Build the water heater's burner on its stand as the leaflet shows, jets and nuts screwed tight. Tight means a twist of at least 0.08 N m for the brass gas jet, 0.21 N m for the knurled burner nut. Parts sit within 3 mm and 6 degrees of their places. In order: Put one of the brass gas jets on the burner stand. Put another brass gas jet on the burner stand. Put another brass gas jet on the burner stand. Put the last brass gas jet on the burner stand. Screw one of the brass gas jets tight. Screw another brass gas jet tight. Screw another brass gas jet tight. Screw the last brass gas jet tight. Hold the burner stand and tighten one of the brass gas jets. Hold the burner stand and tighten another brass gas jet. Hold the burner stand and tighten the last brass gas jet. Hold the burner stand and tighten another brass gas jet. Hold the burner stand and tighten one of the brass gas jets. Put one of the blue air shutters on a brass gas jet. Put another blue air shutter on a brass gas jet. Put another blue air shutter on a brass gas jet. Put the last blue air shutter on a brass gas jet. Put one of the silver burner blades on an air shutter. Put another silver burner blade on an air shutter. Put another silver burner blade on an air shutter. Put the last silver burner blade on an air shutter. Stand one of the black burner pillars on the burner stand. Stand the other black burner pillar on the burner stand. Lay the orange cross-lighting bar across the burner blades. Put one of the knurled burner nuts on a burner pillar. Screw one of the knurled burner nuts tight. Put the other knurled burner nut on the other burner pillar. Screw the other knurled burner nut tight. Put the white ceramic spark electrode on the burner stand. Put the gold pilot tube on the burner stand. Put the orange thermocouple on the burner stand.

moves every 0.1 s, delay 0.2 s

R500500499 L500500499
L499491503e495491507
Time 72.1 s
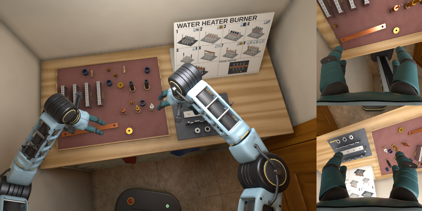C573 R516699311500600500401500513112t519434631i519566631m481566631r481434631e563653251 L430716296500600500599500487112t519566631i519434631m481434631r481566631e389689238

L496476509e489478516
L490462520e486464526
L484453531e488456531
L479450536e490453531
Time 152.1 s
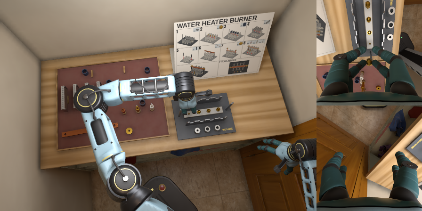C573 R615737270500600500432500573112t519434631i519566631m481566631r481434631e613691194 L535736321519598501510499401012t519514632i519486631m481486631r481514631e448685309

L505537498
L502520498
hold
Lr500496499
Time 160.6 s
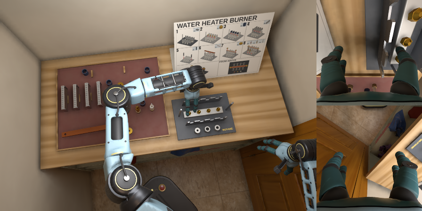C573 R614736270500600500431500573112t519434631i519566631m481566631r481434631e613691194 L532758342500600499514499401112t519566631i519434631m481434631r481573628e462693312

L508499462r500497501
L520501477
L518501509t498509497r500501499
L509501536t499503499
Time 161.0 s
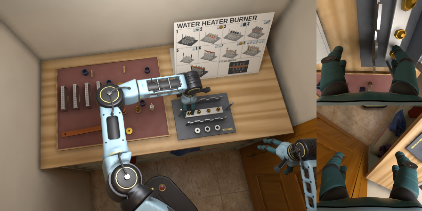C573 R615736270500600500432500573112t519434631i519566631m481566631r481434631e613691194 L532759332500600500515500401112t519564632i519434631m481434631r481565632e459692312

L491501536t500501500r500501500
L479499520t500499500r500494503
L481500489r500484508
L491501464r500492503
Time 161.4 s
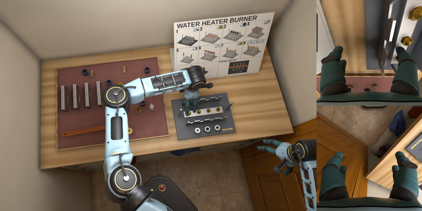C573 R614736270500600500431500573112t519434631i519566631m481566631r481434631e613691194 L532759342500600499514500401112t518567631i519434631m481434631r481572628e462692312

L508500462r500498501
L520501477
L518501509t498508498e523502504
L509500536t500502500
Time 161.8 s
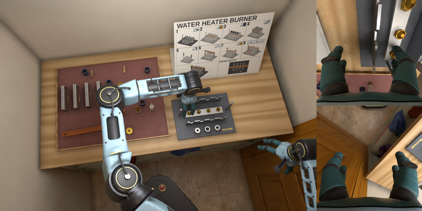C573 R615737270500600500432500573112t519434631i519566631m481566631r481434631e613691194 L531759333500600500515500401112t519563632i519434631m481434631r481565631e458692311

L491501536
L479500521t500499500
L480501489r500484507
L490501464r500492503
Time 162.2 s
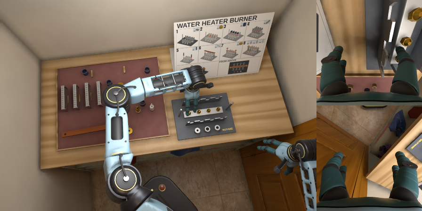C573 R614736270500600500431500573112t519434631i519566631m481566631r481434631e613691194 L533758341500600499514499401112t519567631i519434631m481434631r481576626e464692312

L508500462r500498501
L520501477
L518501509t498508497
L509500535t499502499
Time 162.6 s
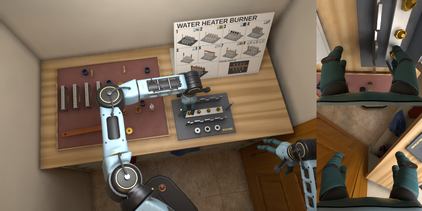C573 R615737270500600500432500573112t519434631i519566631m481566631r481434631e613691194 L531759333500600500515500401112t519563632i519434631m481434631r481565631e458692311

L491501536
L479500520
L480501489r500484507
L489501464r500492503e479494497
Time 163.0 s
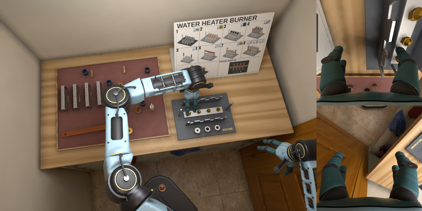C573 R614736270500600500431500573112t519434631i519566631m481566631r481434631e613691194 L533758341500600499514500401112t518566631i519434631m481434631r481576627e464693312

L502499465r500498501
L510501478
L509502491t498510497
hold
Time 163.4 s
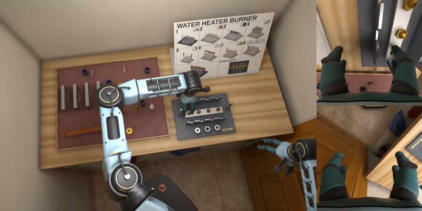C573 R615737270500600500432500573112t519434631i519566631m481566631r481434631e613691194 L531759333500600500515500401112t519563632i519434631m481434631r481565631e458692311

Lt500501500
hold
L500500499
hold
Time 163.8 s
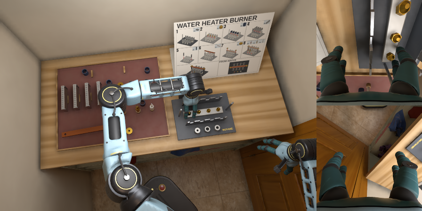C573 R615737270500600500431500573112t519434631i519566631m481566631r481434631e613691194 L532759333500600500514500401112t518567631i519434631m481434631r481566631e460692312

L503500498t500499500
L508500495
L510500506
L506500527
L495500537
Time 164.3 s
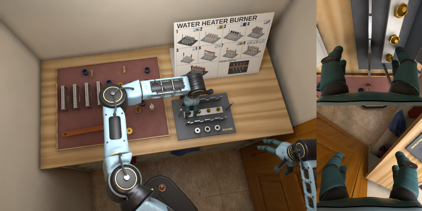C573 R614736270500600500432500573112t519434631i519566631m481566631r481434631e613691194 L534759333500600500514500401112t518566631i519434631m481434631r481566631e461692312

L481500530
L478500505r500487506
L484503473r500487506
L499500460r500496501
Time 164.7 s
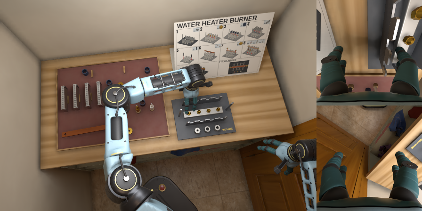C573 R615737270500600500431500573112t519434631i519566631m481566631r481434631e613691194 L531759342500600499514499401112t518566631i519434631m481434631r481569630e461692312

L516500467
L520503492t498509497r500501499
L515501526t499505499
L500501539t500501500r500501500
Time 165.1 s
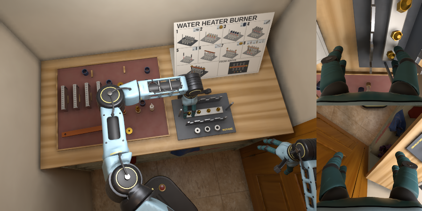C573 R615736270500600500432500573112t519434631i519566631m481566631r481434631e613691194 L533759332500600500515500401112t519565631i519434631m481434631r481565631e461693312

L483500530e494494500
L479499505r500487507
L484502473r500486506
L499500460r500495502
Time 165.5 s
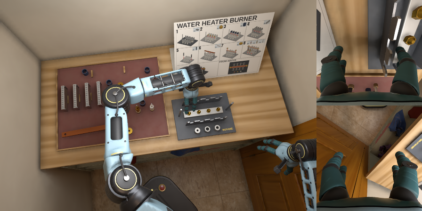C573 R614736270500600500431500573112t519434631i519566631m481566631r481434631e613691194 L532759342500600499514499401112t519566631i519434631m481434631r481573628e463693312

L516500468r500499500
L520502492t498508497
L515501525
L500500538t500501500r500501500
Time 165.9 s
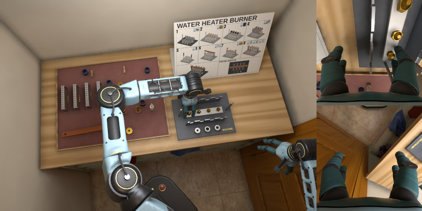C573 R614736270500600500432500573112t519434631i519566631m481566631r481434631e613691194 L533759332500600500515500401112t519566631i519434631m481434631r481565631e461692312

L483500530
L479499506r500487506
L484502474t500499500r500486506
L499500460r500495502
